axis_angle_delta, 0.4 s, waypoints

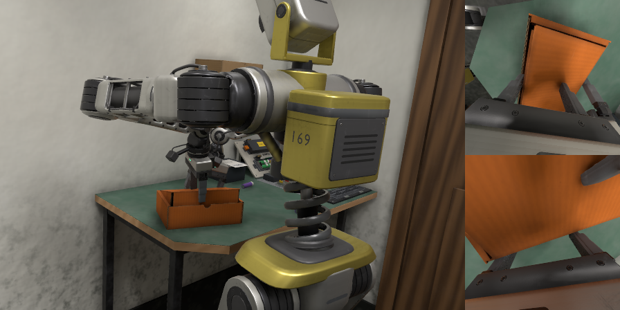R 513 -70 845, 5 25 -97, 20 95 26, 100. L 407 7 898, 14 -13 -98, 97 -19 17, 72. Base. Camera -542 572 1257, 79 -57 -21, -57 -82 8

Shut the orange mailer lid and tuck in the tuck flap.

right position: -0.2 0.0 0.0; rotation: -0.17 0.53 0.83 0.6
left position: -0.9 0.2 -1.7; rotation: 0.19 0.98 -0.01 13.2; gripper: 7.0
base: 0.0 0.0 0.0
